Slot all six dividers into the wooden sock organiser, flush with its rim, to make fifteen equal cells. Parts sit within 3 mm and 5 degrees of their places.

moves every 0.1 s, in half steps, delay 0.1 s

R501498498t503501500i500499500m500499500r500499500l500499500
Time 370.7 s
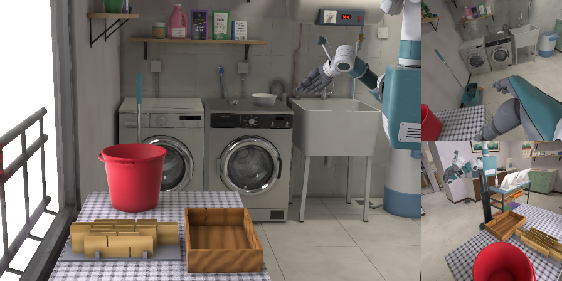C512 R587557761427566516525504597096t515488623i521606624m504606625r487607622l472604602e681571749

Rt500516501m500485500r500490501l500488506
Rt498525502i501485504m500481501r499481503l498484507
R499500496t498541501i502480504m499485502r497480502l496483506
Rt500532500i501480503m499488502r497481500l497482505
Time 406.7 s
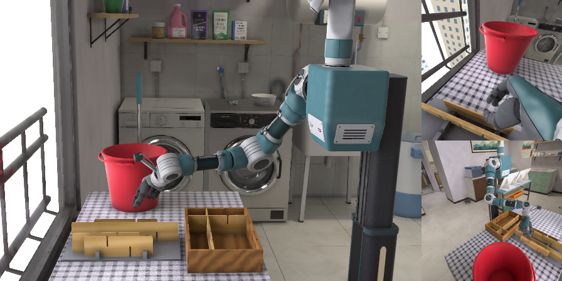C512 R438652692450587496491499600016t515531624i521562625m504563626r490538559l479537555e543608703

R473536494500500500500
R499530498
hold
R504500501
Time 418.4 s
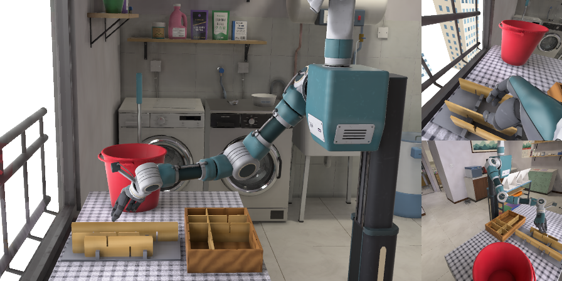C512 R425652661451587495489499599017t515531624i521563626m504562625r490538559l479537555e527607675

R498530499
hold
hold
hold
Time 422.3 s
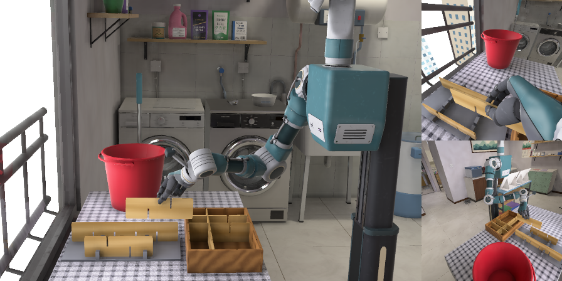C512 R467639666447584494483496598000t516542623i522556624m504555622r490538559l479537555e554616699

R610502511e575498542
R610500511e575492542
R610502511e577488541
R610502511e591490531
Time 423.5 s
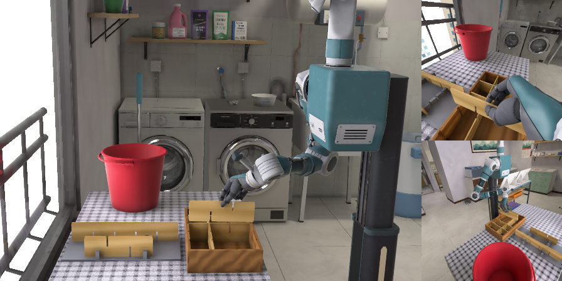C512 R515643672446584495484495599000t516542623i522556624m504555622r490538559l479537555e600613710

R501500498
hold
hold
R499502498
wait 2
R501498498
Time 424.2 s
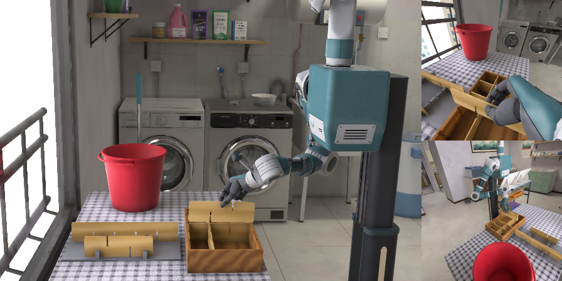C512 R515643672446584495484495599000t516542623i522556624m504555622r490538559l479537555e600613710

hold
R501506498
R503522495501500498500
R503532495501502498500
R503532495
R501522498502502499500
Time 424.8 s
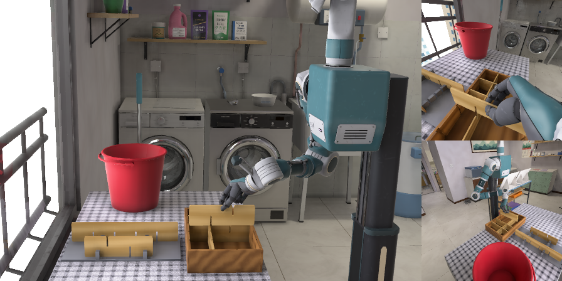C512 R515647672447585496484495599000t516542623i522556624m504555622r490538559l479537555e601614709

R501510498
hold
hold
hold
R499506498
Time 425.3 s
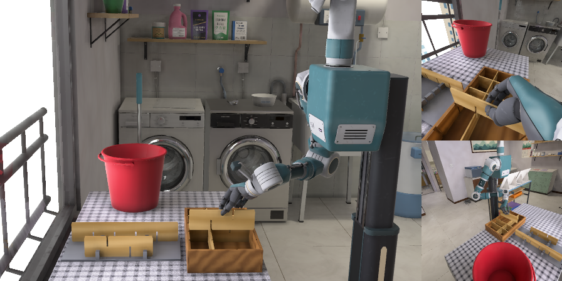C512 R515650672447585497485494599000t516542623i522556624m504555622r490538559l479537555e601614708

R499514498
R501518498
R502518499
hold
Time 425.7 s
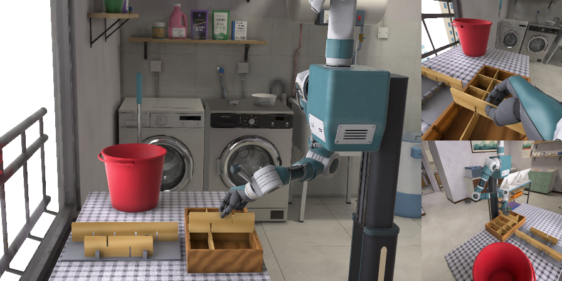C512 R515652672447585497485494599000t516542623i522556624m504555622r490538559l479537555e601615707

R501504498
R501500498
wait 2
R501510498
R501520498e497498505
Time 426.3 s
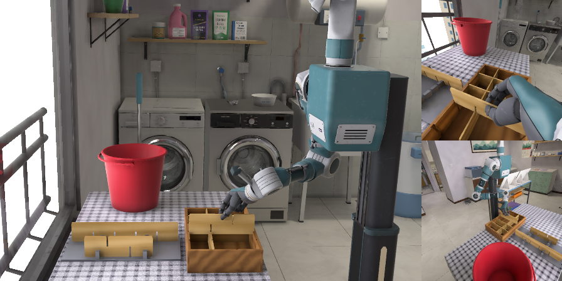C512 R515653672447585497485494599000t516542623i522556624m504555622r490538559l479537555e602615707

R501526498
R500526500
R500526500
R502528499
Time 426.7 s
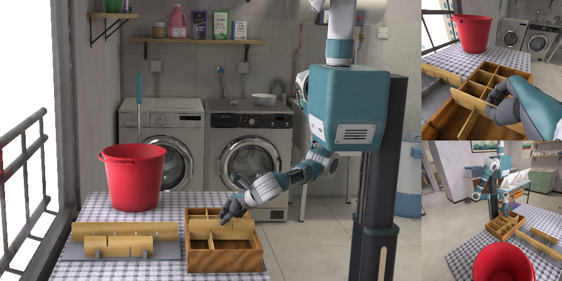C512 R515659672447585497485494599000t516542623i522556624m504555622r490538559l479537555e601615707

R501532498
R501534498
R501532498
R502528499
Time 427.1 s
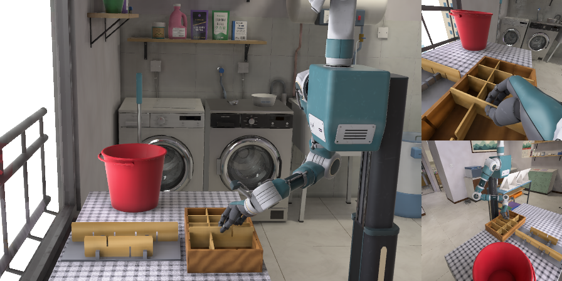C512 R515665672447585497485494599000t517542623i522556624m504555622r490538559l479537555e602615706

R502516499e495498506
hold
R501500498
hold
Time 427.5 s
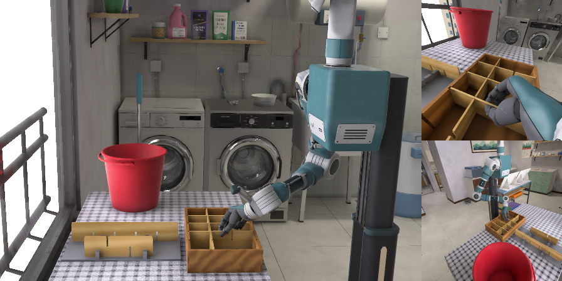C512 R515668672447585497485494599000t517542623i522556624m504555622r490538559l479537555e601615706

Rt500497499i500504500m500504500
Rt500494499i499504500
Ri499504500m501504500
Rt499492500i499504500m500504499
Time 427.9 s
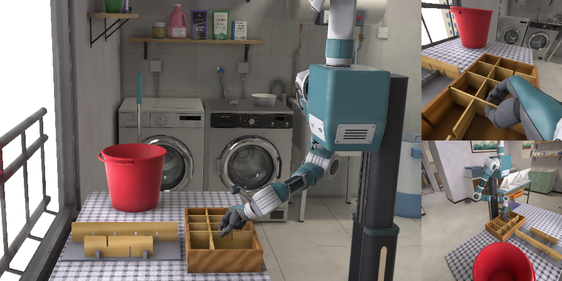C512 R515669672447585497485494599005t517538622i522560624m504558622r490538559l479537555e601615706

Rt499495502i500504501m500504502
Ri500502501m500502502
Rt499499502i500499501m500500502
Rm500500501
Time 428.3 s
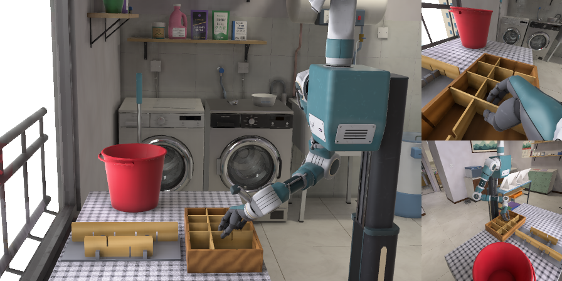C512 R515669672447585497485494599015t516532623i521564625m504562623r490538559l479537555e601615706

Rm500500502
hold
Rt500499500
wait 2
R500474500
R498446499
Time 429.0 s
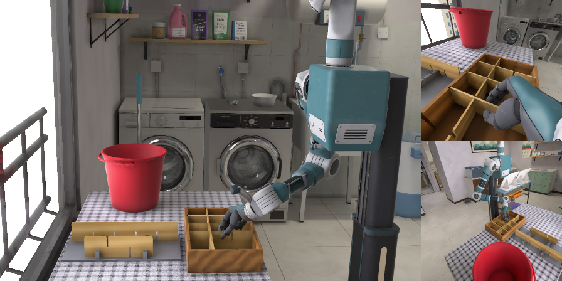C512 R515668672447585497485494599015t515531624i521562625m504562626r490538559l479537555e601615706

R482424495
R461422489e465512496
R430446482498502499500e437524479
R406476478e419532462
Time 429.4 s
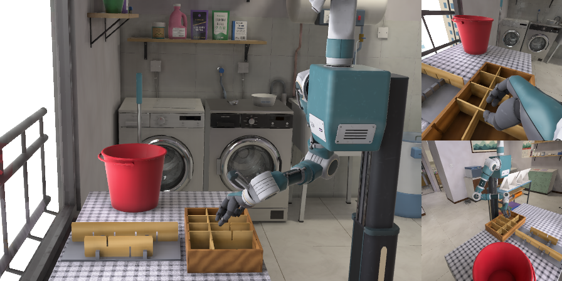C512 R512655671447585497485495599016t515531624i521562625m504562626r490538559l479537555e599616706

R392494476499502498500e414530451
R392498476500502500500e412524451
R394498476498502501500e410516452
R394498476498502499500e410510452
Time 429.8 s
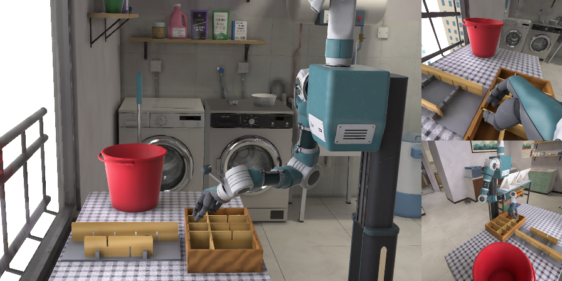C512 R491652666448586497487496599016t515531624i521562625m504562626r490538559l479537555e582622697

R394496476498502499500e410502452
R396496475498502501500e412496451
R397496477498504501500e412490451
R397496477e412484451
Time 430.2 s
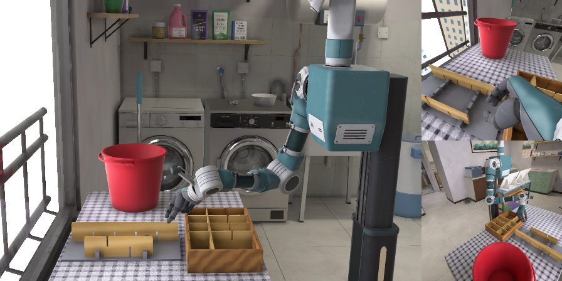C512 R469652661449586496488498599016t515531624i521562625m504562626r490538559l479537555e563623686

R397496477498502499500e412478450
R397498477e413470449
R397500477498502499500e413462447
R404506479e417458448
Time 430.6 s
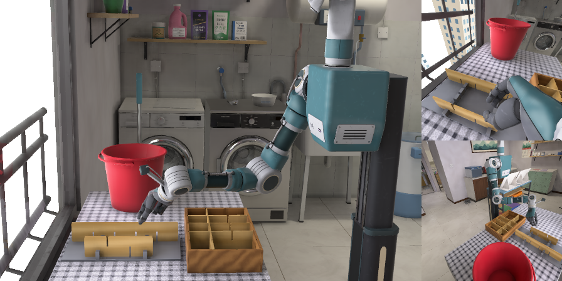C512 R447652656450587496490499599016t515531624i521562625m504562626r490538559l479537555e545619676

R437524486500502500500e444470461
R473536494
R498528499
hold
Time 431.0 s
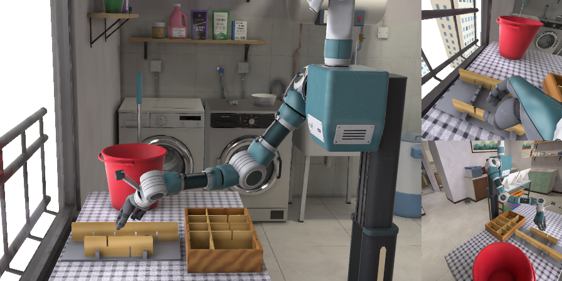C512 R433657653451587496491500600016t515531624i521562625m504562626r490538559l479537555e534613667

hold
R501500498
hold
hold
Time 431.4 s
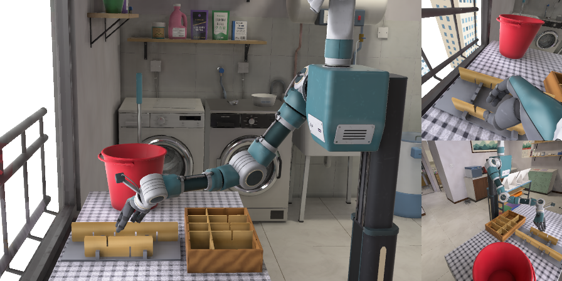C512 R433658653450587496491500600016t515531624i521562625m504562626r490538559l479537555e534613667

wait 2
R504498499
R504496499
hold
R502498499
hold
